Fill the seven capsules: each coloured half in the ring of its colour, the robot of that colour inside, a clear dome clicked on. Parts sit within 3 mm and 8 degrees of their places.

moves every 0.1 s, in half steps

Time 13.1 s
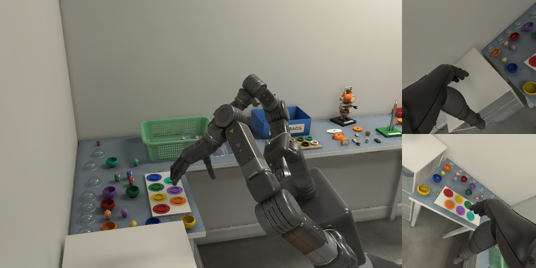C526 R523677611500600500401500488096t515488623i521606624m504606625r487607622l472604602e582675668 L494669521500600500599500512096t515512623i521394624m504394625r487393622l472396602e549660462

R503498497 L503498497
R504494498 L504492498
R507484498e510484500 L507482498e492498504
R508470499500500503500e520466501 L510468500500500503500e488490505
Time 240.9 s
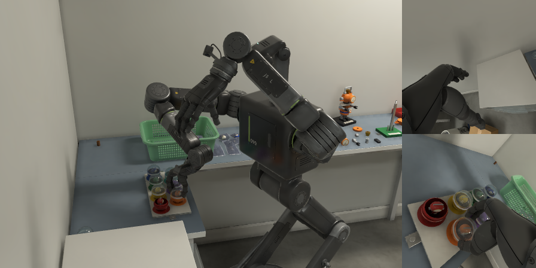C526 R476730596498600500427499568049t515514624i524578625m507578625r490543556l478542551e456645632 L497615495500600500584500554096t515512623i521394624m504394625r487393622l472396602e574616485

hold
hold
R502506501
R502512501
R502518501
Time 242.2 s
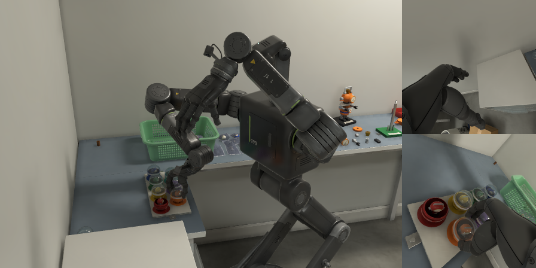C526 R476731596498600500427498568049t515513624i524578625m506578625r490543556l478542551e456646631 L497615495500600500584500554096t515512623i521394624m504394625r487393622l472396602e574616485

R502490501
hold
R502492501
hold
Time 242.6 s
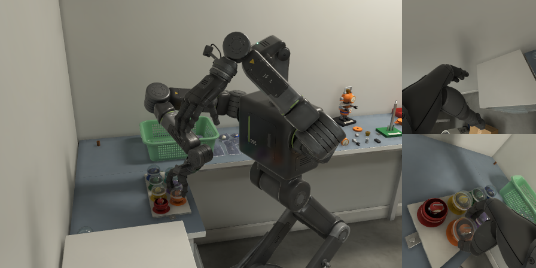C526 R476730596498600500427499568049t515513624i524578625m506578625r490543556l478542551e456645632 L497615495500600500584500554096t515512623i521394624m504394625r487393622l472396602e574616485

hold
hold
R502504501t501520497i499490499m500491498
R502510501t499500500i500499500m500499500
Rt500499500i500501500m500501500
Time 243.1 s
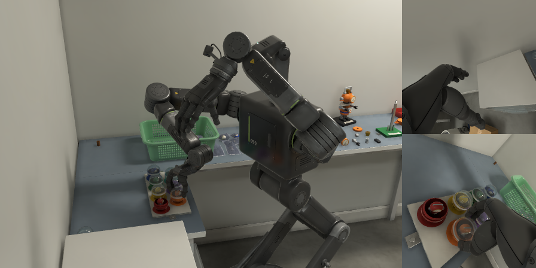C526 R476731596498600500427498568051t515512624i525579625m506579625r490543556l478542551e456646632 L497615495500600500584500554096t515512623i521394624m504394625r487393622l472396602e574616485

Rt500499500i500502500m500501500
Rm500501500
Rt500503500i499499500m500499500r500497510l501497508
Rt501510500i499495500m500496500r500497509
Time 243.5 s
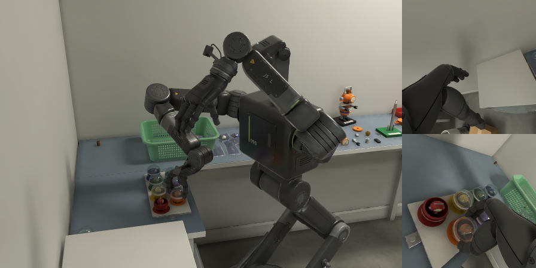C526 R476731596498600500427499568055t515511624i525581625m506580625r490543556l478542551e456646632 L497615495500600500584500554096t515512623i521394624m504394625r487393622l472396602e574616485

Rt501518498i499491499m500492498r500499505l501499504
Rt501516498i499493499r500501498l500501499
Rt500504500i500498500m500498500r500500498
R502498501t500498500i500502500m500502500r500500498
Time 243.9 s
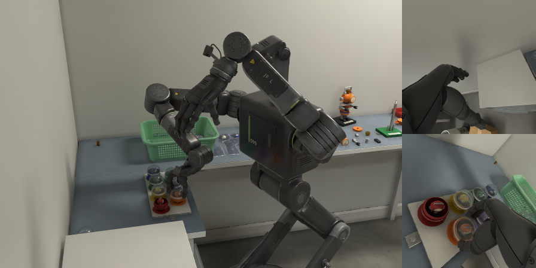C526 R476731596498600500427499568052t515512624i524580625m506580625r490541562l479540556e456646632 L497615495500600500584500554096t515512623i521394624m504394625r487393622l472396602e574616485

R502496501t500497500i500502500m500502500
Rt500497500i500503500m500503500
R500494503t500496500i500503500m500503500
R499492502t500494500i500506500m500506500r500500501l500499500
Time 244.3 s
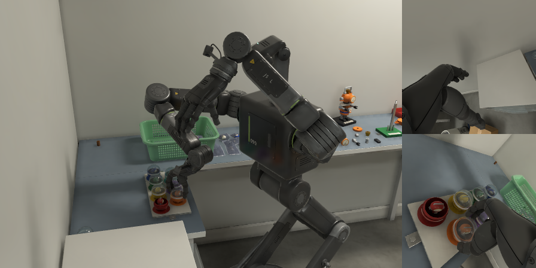C526 R476731596498600500427499568058t514509624i524583625m506583625r490541561l478540556e456646632 L497615495500600500584500554096t515512623i521394624m504394625r487393622l472396602e574616485

R500478500t500496500m500506500r500500502l500500501
R497462497l500500502
R479450488499496502500r500500502
R458450476496494502500r500500502l500500502
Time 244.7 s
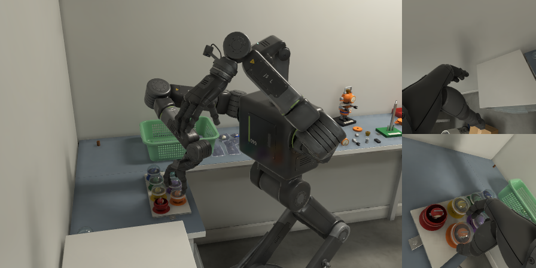C526 R473723594498600500426499567067t514505624i524587625m506588625r490541563l478540558e456642634 L497615495500600500584500554096t515512623i521394624m504394625r487393622l472396602e574616485

R432468459496490502500t501500500r500500502e503468518
R416486448495490503500i499501500r500500502l501500501
R405496442495488503500
R406498441495490503500r500499501l501499501
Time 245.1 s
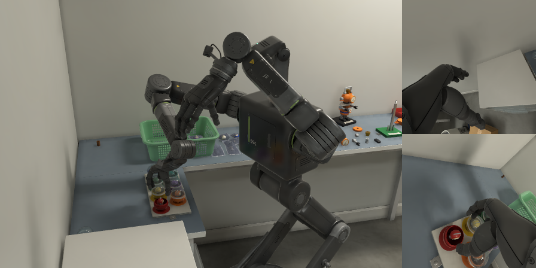C526 R457721583497600496421500562068t515505624i523588625m506588625r490541565l479540559e457638636 L497615495500600500584500554096t515512623i521394624m504394625r487393622l472396602e574616485

R406498441495490503500
R406498441493488505500
R406498441493488505500
R406498441493488505500
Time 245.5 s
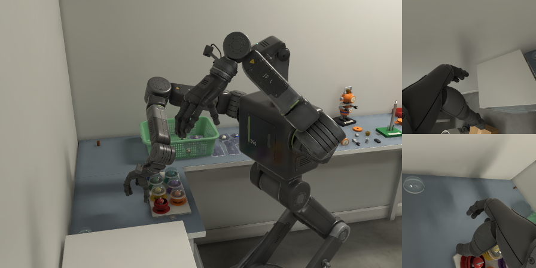C526 R438720571495600492417500556068t515505624i523588625m506588625r490540566l479539560e457640633 L497615495500600500584500554096t515512623i521394624m504394625r487393622l472396602e574616485

R406498441493488505500
R406498441493488505500e505514463
R406498441493490505500
R408498442493490505500
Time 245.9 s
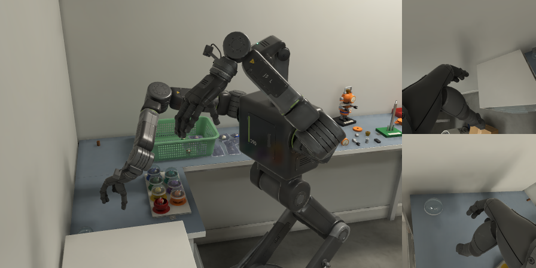C526 R419720559494599488413500549068t515505624i523588625m506588625r490540566l479539560e458643626 L497615495500600500584500554096t515512623i521394624m504394625r487393622l472396602e575616485

R408500442492488504500
R408502442492488504500
R415514445493488505500
R427532453493490505500
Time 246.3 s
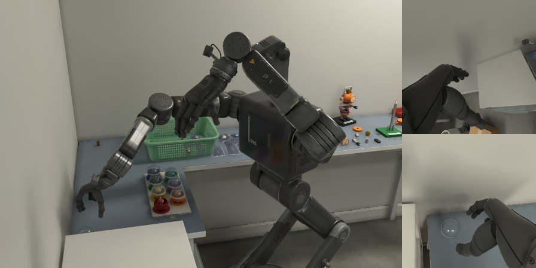C526 R401722548493598484409500542068t515505624i523588625m506588625r490540566l479539560e460650616 L497615495500600500584500554096t515512623i521394624m504394625r487393622l472396602e575616485

R455548470495492503500
R480554486495494503500
R498538499497496503500
hold
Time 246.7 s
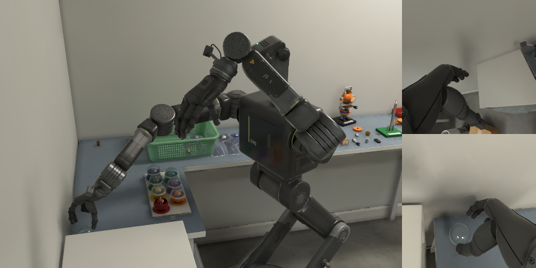C526 R397730545492598482408500539068t515505624i523588625m506588625r490540566l479539560e462659610 L497615495500600500584500554096t515512623i521394624m504394625r487393622l472396602e575616485

hold
R502498501
hold
hold
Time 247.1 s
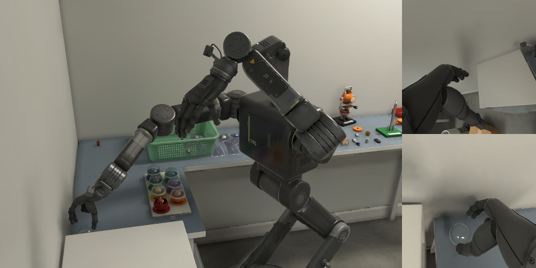C526 R397731545492598482408500539068t515505624i523588625m506588625r490540566l479539560e462659610 L497615495500600500584500554096t515512623i521394624m504394625r487393622l472396602e575616485

R502524501t500505500i500494500m500495500
R502546501
R503554503t500505500m500495500
R502536501t500504500i500495500m500495500
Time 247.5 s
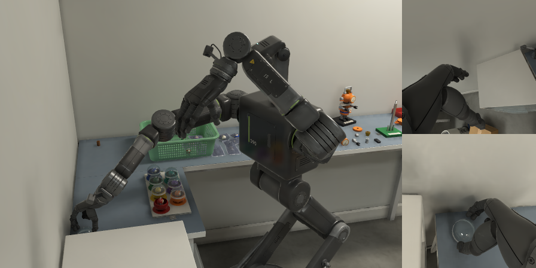C526 R397739544492598482408500539058t515510624i523583625m506583625r490540566l479539560e464664608 L497615495500600500584500554096t515512623i521394624m504394625r487393622l472396602e575616485

Rt500504500i500495500m500495500
R503504503t500504500i500495500m500495500
Rt500499500i501500500m500495500
Rt500507500i500497500m500497500
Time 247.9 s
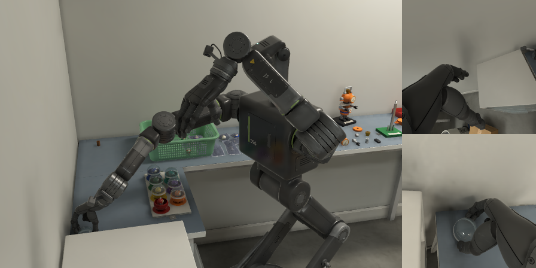C526 R397740544492598481408500539053t515510624i524579625m506579625r490540566l479539560e464666607 L497615495500600500584500554096t515512623i521394624m504394625r487393622l472396602e575616485

R500498503t501522497i499491499m500492498r500501498l500500498
R500488503t502535492i498484497m499486496r500500497l501500497
R503472503t502536491i498483497m499484495
R508446506t503536490i499480496m499481494r500500497l501501497
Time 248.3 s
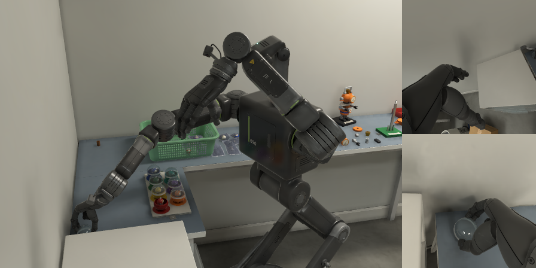C526 R397737545492598482408500539047t515516624i523578625m506578625r490540563l479539557e464665608 L497615495500600500584500554096t515512623i521394624m504394625r487393622l472396602e575616485

R518424513500498500500i499480496m500481494r500500497
R538414523500494500500m500481495l500500497
R559420539500490500500r500500497l500500498
R578438549501488498500
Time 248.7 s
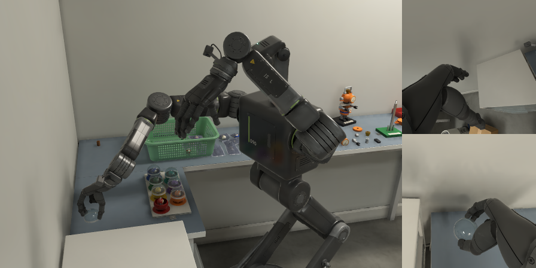C526 R405722550492598481406499535046t515515624i524577625m506577625r490540560l479539554e459651619 L497615495500600500584500554096t515512623i521394624m504394625r487393622l472396602e575616485

R591462557500486497500t503536490r500501497l500501498
R599482559500484497500e489456582
R600494562501484498500e494462573
R601498560500484500500r499501499l500501499
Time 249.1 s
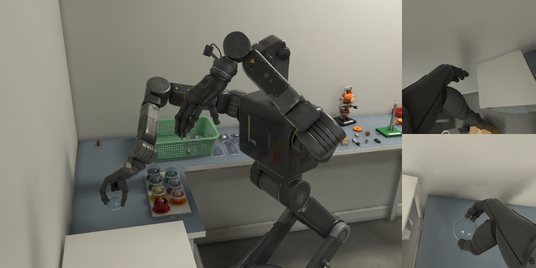C526 R424718561495598481403500525046t515515624i524577625m506577625r491541557l479540552e456641635 L497615496500600500584500554096t515512623i521394624m504394625r487393622l472396602e575615485

R602502561501484498500
R601500560501484498500
R599500559501484498500r500501499l500501499
R601502560501484498500
